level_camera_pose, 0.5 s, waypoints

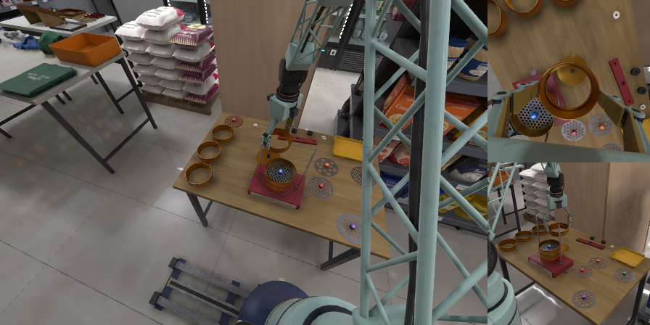R 168 645 658, -1 100 3, 73 -1 68, 147. Base. Camera 854, 0 79 62, 100 0 0
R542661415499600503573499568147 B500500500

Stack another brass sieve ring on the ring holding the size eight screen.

R545658385500600500572500569143
